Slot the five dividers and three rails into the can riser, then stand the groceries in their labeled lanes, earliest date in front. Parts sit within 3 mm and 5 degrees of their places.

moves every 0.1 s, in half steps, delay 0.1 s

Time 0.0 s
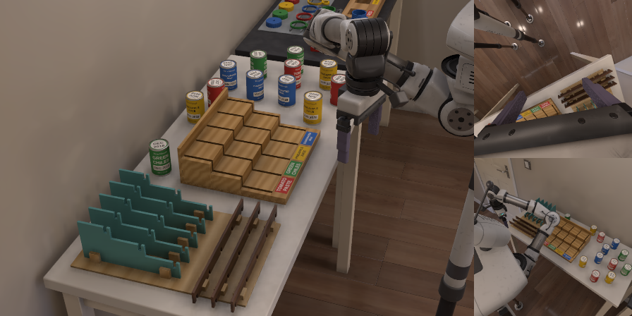C535 R552691532500600499439500421110e545667614

hold
B501502500
B505508500
B510517500
B514525500
B518530500
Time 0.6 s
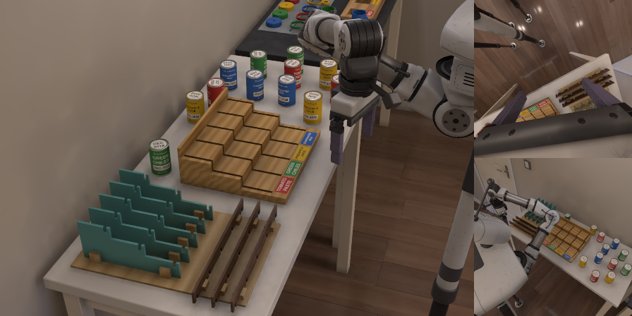C535 R549691530500600499439499421110e542667612

B520534500
B521537500
B522538499
B521536499
B519532500
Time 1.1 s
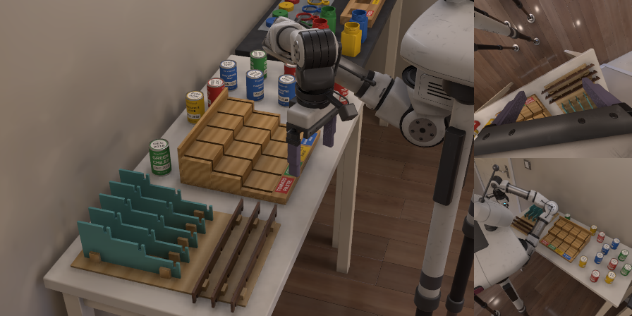C535 R526691521500600500438500421110e522667604

B516527500
B512521500
B508513500
B503505500
hold
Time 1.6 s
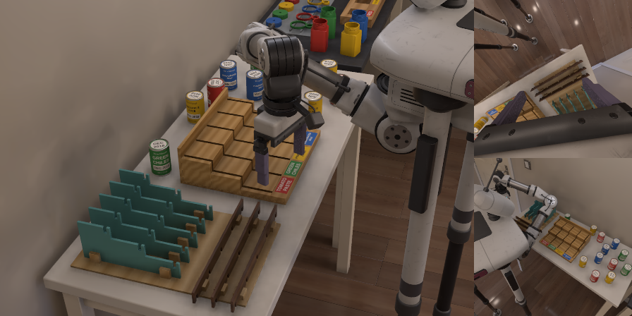C535 R513691516500600500438500421110e507667598

hold
hold
hold
hold
hold
R477500518500498500460
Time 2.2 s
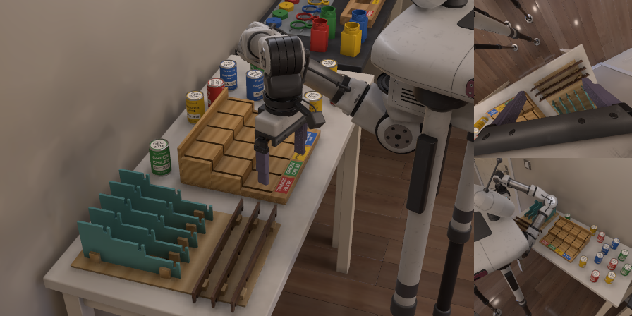C535 R514691516500600499438500421110e507667598

R452500539500494500460e511504539
R434500554500492500460e520500554
R426500561500490500460e518508553
R421500565500488500460e524500551
R419500565500488500460e522502545
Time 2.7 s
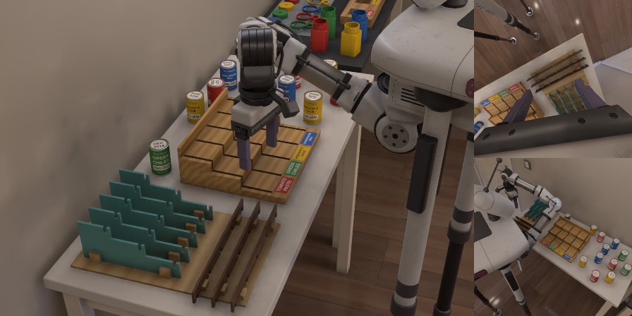C535 R501691527500600499443500418076e510669608

R419500567500488500460e522500539
R419500565500488500465e522496533
R419500565501488502500e515502525
R421504565501486502500e513500519
R421514565501486502500e512498517
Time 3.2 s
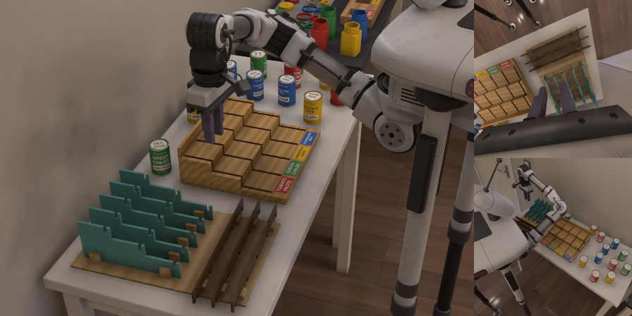C535 R478691545500600499453499412024e515669618

R421520565501488502500e507504515
R424532562501488502500
R429544558501490502500
R435560551500492500500
R444572546500492500500e500520513
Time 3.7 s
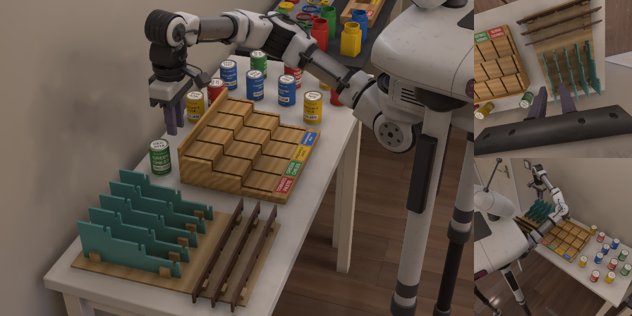C535 R458699563500600499464500407024e516673622

R457584536e503518516
R469592527501496502500
R480596515
R488592508
R497574503
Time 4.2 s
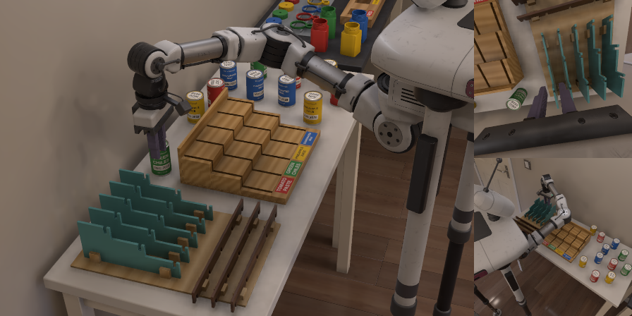C535 R447722572500600500468500405024e515682627

R500552500
R500526500
hold
R500500500
hold
R500504500
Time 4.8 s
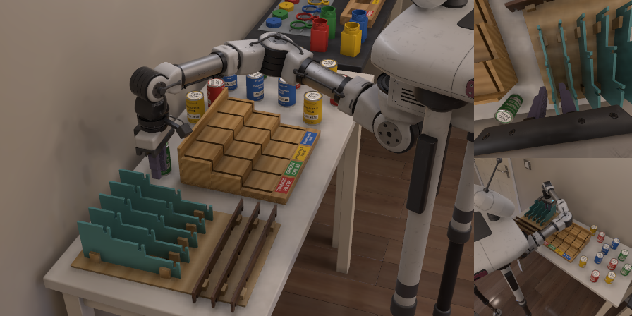C535 R446734572500600500468500405024e515688629

R496522506
R493542511502502499500
R493556511
R494560506
R497552505
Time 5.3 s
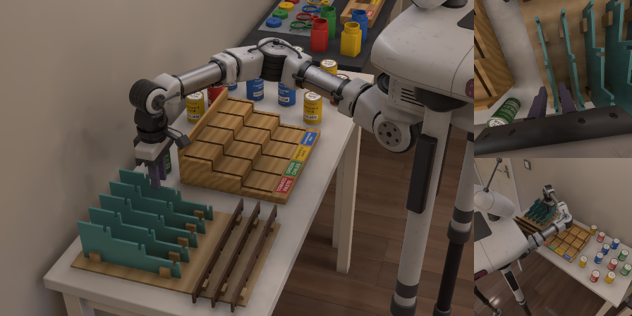C535 R445744574500600500467500405024e515692629

R499540503
R500522500
hold
R500500500
hold
R500500500500500500476
hold
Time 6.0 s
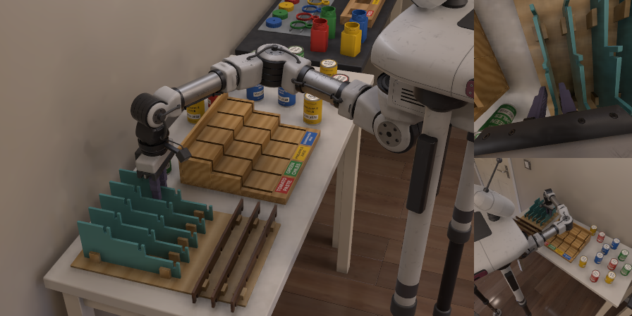C535 R445751574500600500467500405024e515696630

hold
hold
hold
hold
R500494500
R500470500
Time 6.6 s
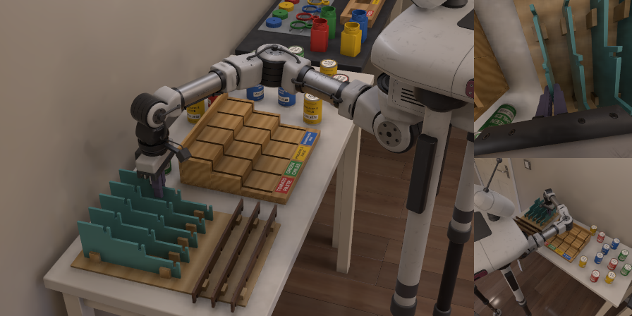C535 R445751574500600500467500405005e515696630

R501440502
R506416506
R513404514
R525410536
R538424555
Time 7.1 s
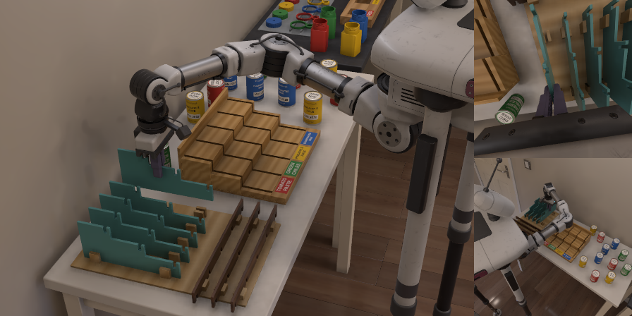C535 R446737575500600500468500405005e516688630

R549444570
R555458576
R559470581499502498500
R560478583e576480550
R560484585e586472547
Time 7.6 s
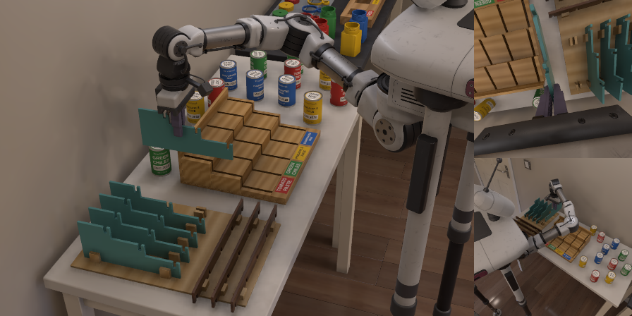C535 R458720592500600500467500406005e532681643

R560488585502502499500e584480541
R560494585
R560498585
R560498585
R560500585499502498500
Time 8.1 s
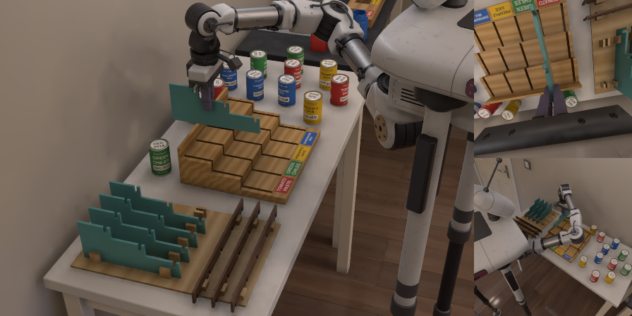C535 R475717616500600501466501406005e555679655

R560502585e590486516
R561502587e590480510
R563502586500502500500e582500510
R560504585e575514510
R559508586
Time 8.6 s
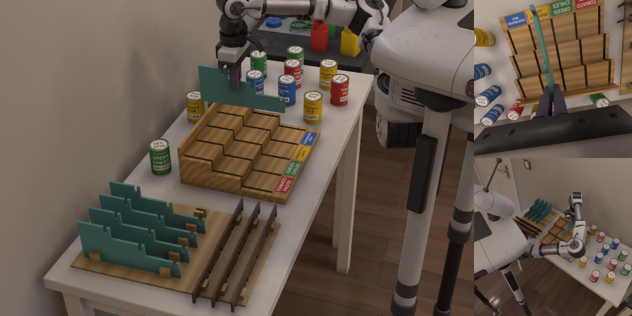C535 R492717639500600500465500406005e579679660

R558510584
R555522576
R547536564
R525544538
R508544512
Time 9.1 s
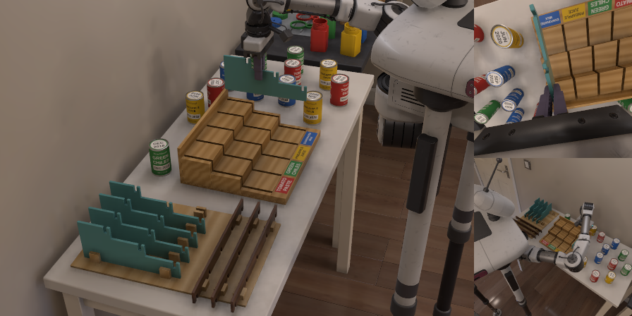C535 R509722663500600500464500407005e596685662

R500528500
R499508498500502500500
hold
R500498500
R498500501
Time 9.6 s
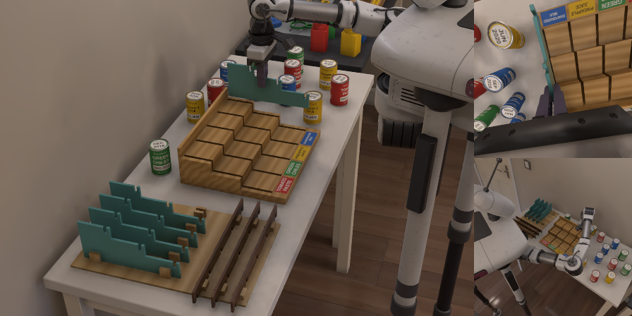C535 R510729664500600500464500407005e597688662

R497512503
R493524504
R493538504
R494548502
R496556501501500502500
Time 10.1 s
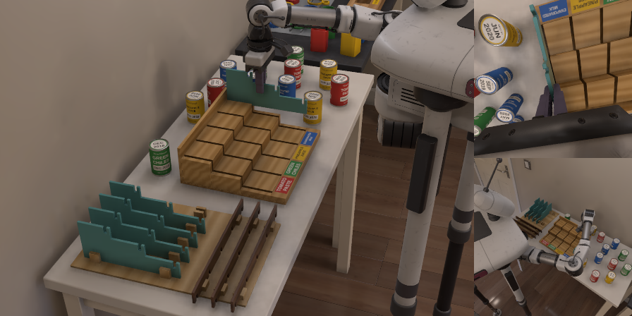C535 R508735665500600500464500407005e597691663

R496556501
R498548501
R498538501
R500530500
R500524500500500500500
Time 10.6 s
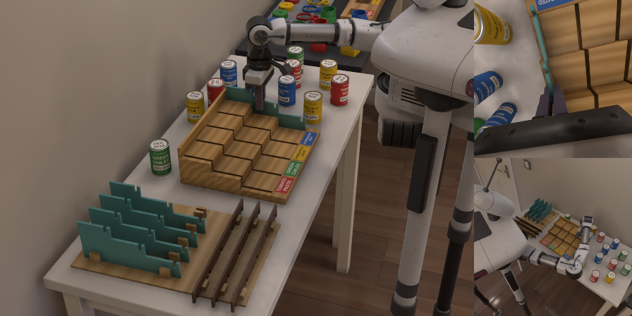C535 R508748665500600500464500407005e597698663

R500514500
hold
hold
R500502500500500500519
hold
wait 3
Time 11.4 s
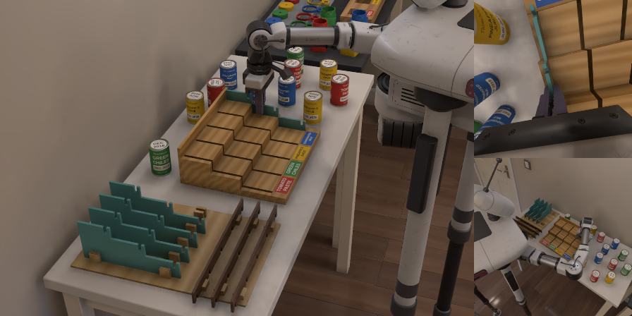C535 R508750665500600500464500407005e597699664

hold
hold
hold
R500484500
R500454500
R495428491
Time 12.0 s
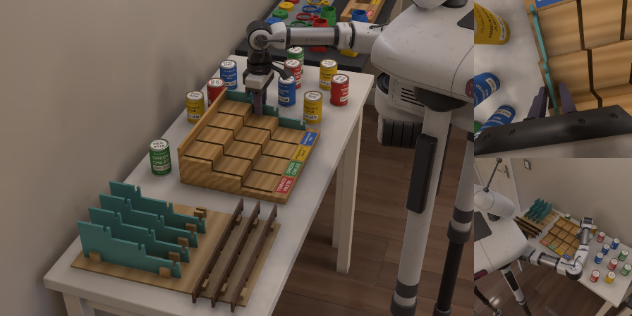C535 R508750665500600500464500407024e597699663

R486414477
R471424457
R456452432
R447478417500498500500
R442492410
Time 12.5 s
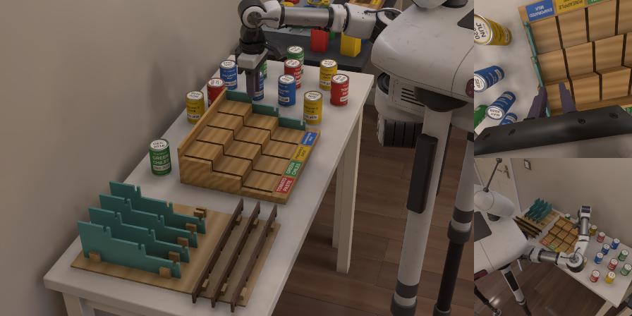C535 R502731656500600500464500407024e590689663

R440498409
R442500410
R442500410
R442502410500498500500
R442502410
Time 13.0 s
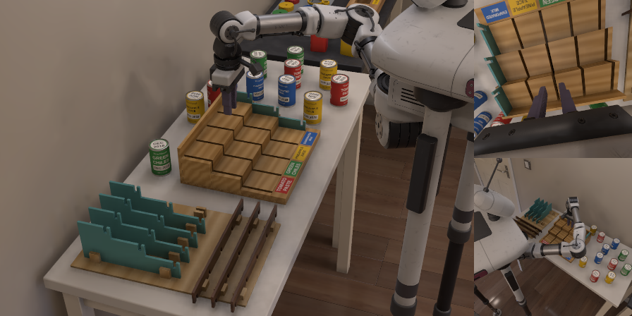C535 R486730631500600500464500407024e569685661

R442500410
R442500410
R442500410498498501500
R440502410
R440504410
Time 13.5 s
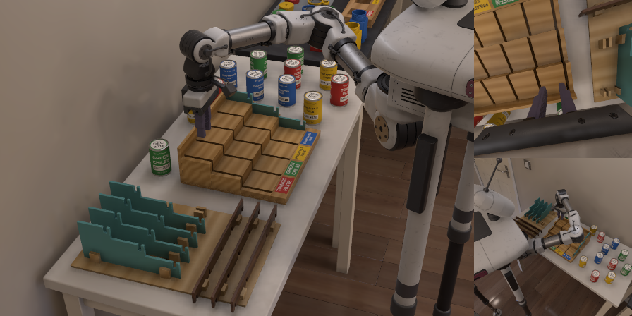C535 R470730606500600500466500406024e546682652

R442506410
R442506410
R442508410501498502500
R443512412
R443520414
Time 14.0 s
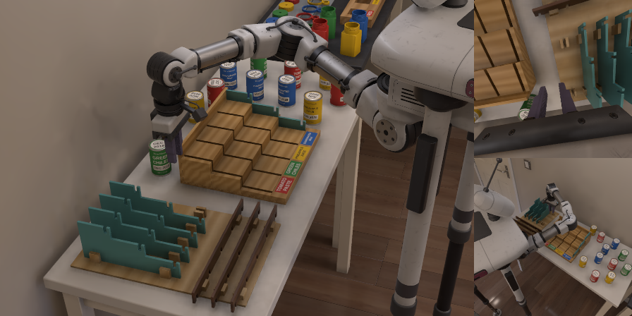C535 R455731584501600500466500406024e524682636

R447530419
R459536436
R475540462
R489532485
R496516495
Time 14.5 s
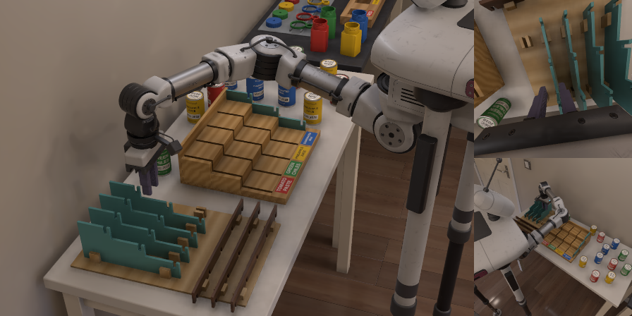C535 R441740563500600500467500406024e510686620

hold
hold
hold
R501500502
hold
R501500502
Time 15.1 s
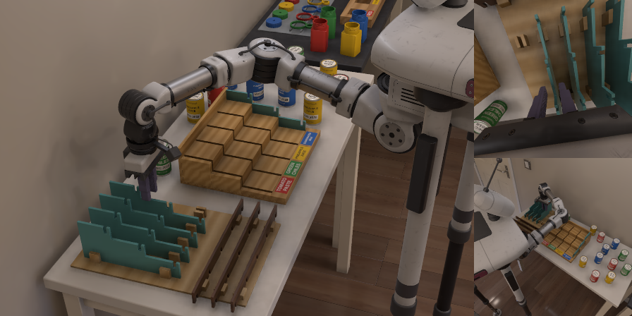C535 R441742563500600500467500406024e509688620

hold
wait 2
R502520499500498500500
R502540499
R500544500
R500534500
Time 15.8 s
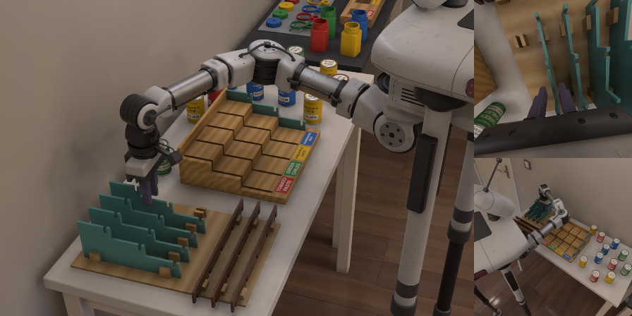C535 R441745563500600500468500405024e509690621

R500518500
R500506500
hold
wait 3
R499500498
hold
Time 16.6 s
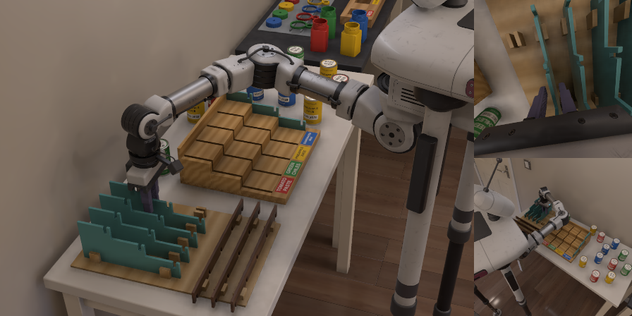C535 R441751563500600500468500405024e509692621

hold
hold
R500500500500500500476
hold
hold
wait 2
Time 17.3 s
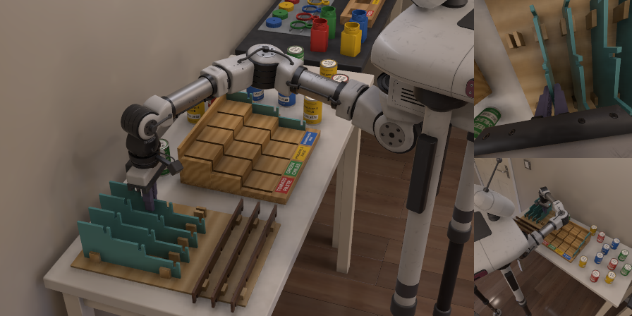C535 R441751562500600500468500405006e509692621

hold
R500484500
R500454500
R504424505
R511406513
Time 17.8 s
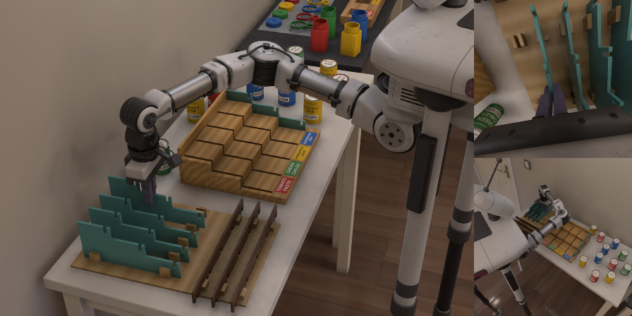C535 R441744562500600500468500405005e509690621

R523406530
R538420550
R551440569
R557456580
R560468583499502498500
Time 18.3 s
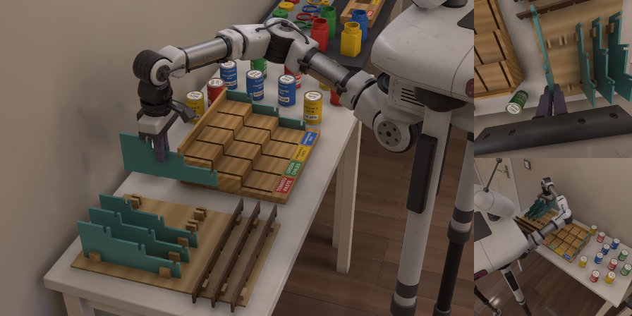C535 R449725573499600500468500405005e518679629

R562478584e574486564
R563486586
R564492588
R564496588499502498500
R564498588
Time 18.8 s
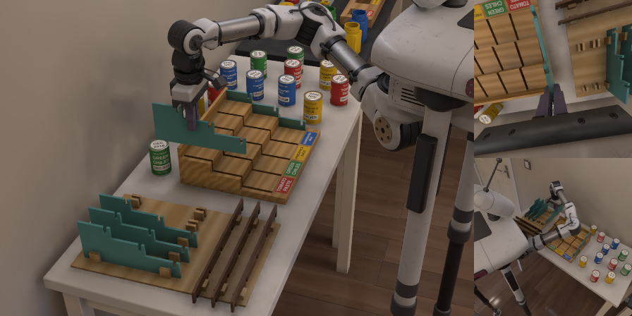C535 R468719599499600500467499406005e539676646

R564498588502502499500
R564500588
R563500586500502500500
R561500587
R562502589e589506519
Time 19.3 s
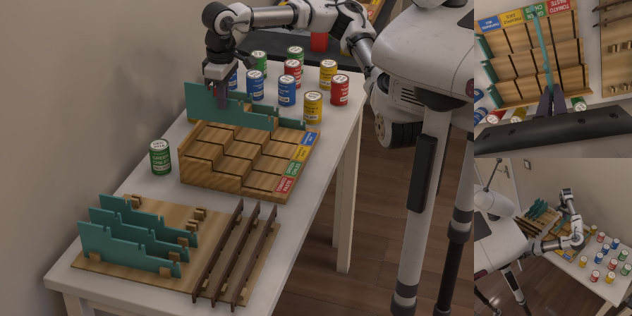C535 R485718623499600500465500406005e563680658

R563504586499502498500e596484508
R562510583e588490504
R557522580502502499500e578510505
R541536560
R520544527
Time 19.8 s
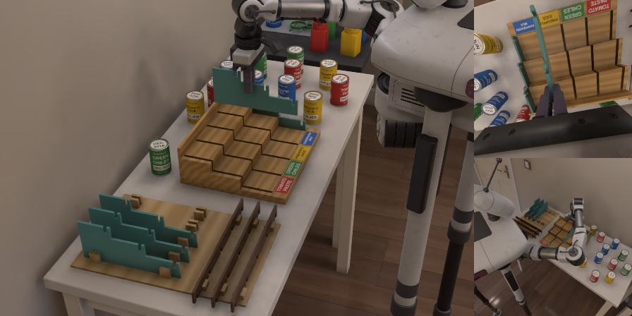C535 R500721644500600500464500407005e587681661

R504536505
R500516500
R500504500
hold
hold
R496512501
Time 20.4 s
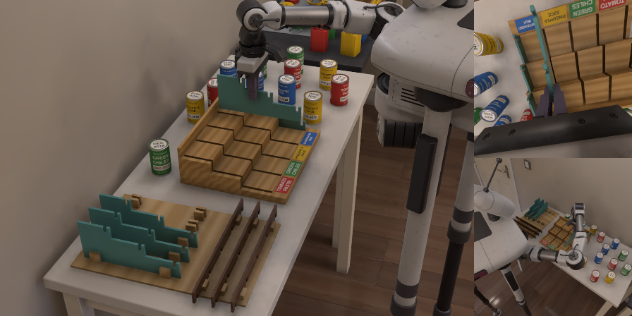C535 R503728647500600500464500407005e590685662

R492526503498500501500
R494538502
R496546501
R496556501
R494558502
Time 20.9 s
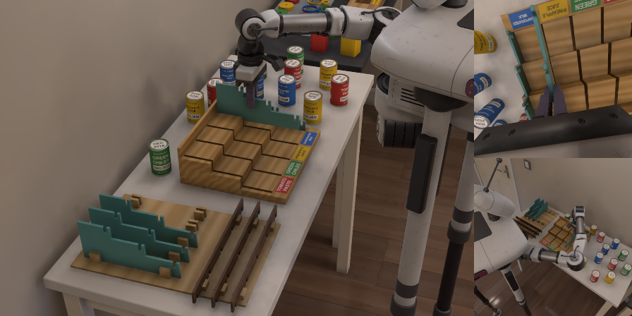C535 R502736648500600499464499407005e590689663

R496548501
R498536501
R500530500
R500526500
R500514500
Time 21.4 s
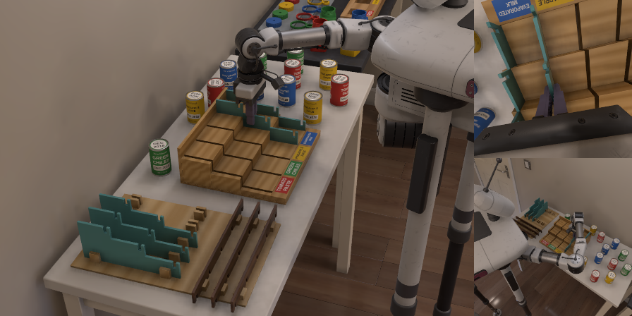C535 R501748648499600500464499407005e590695664

hold
hold
R500504500500500500519
hold
hold
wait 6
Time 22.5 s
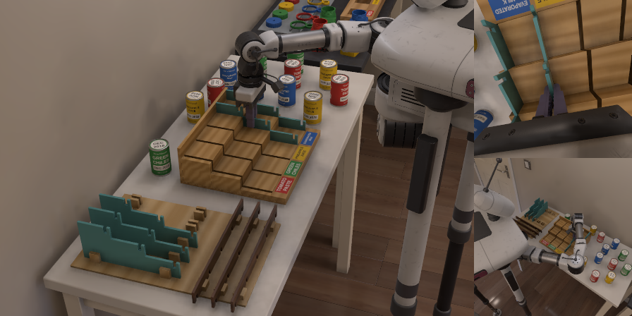C535 R501750648499600500464499407011e590696664

hold
R500482500
R500456500
R496432495
R488416483
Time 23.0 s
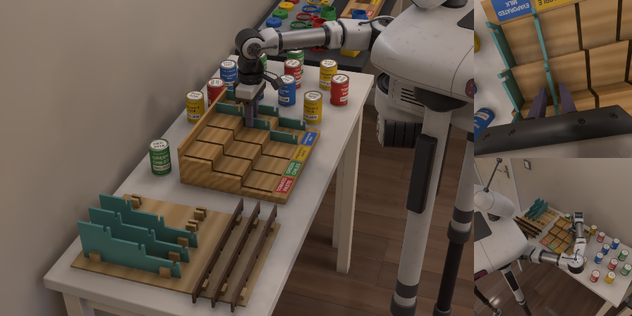C535 R501746648499600500464499407024e590694664

R475424462
R459448436
R447474419499498498500
R444490415
R443498414
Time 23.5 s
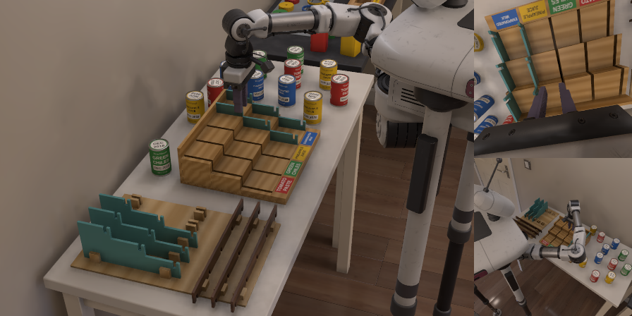C535 R493730635500600500464500407024e578684662

R443500414
R443502414
R443502414501498502500
R443500414
R443500414
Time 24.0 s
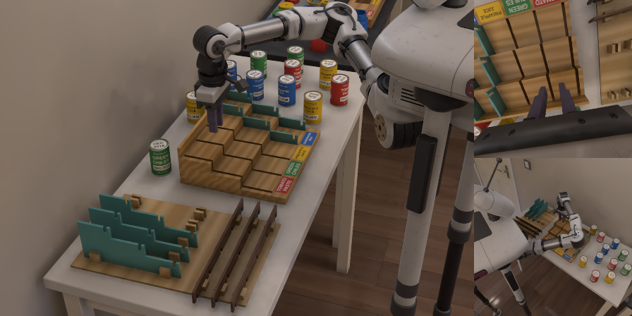C535 R479730614500600500465500406024e554681655

R443500414
R443500414500498500500
R443502414
R443504414
R443504414
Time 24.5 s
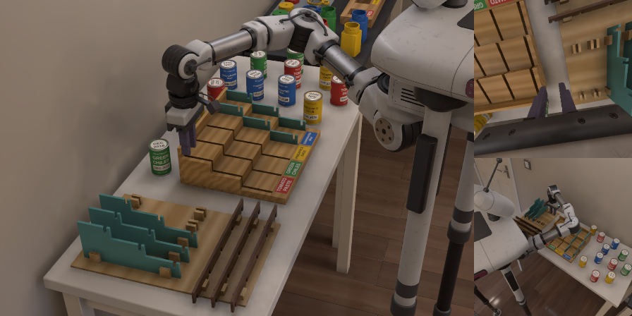C535 R461730588501600500466500406024e532679642

R443506414499498503500
R444510415
R444514415
R447520417
R450528422
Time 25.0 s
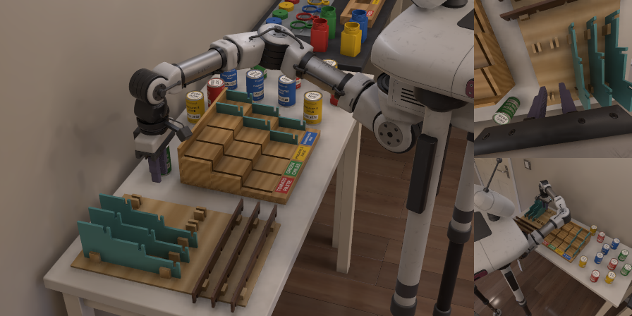C535 R447732566500600500467500406024e513681623

R461536441
R476540466
R489532487
R497514497
R500504500500498500500
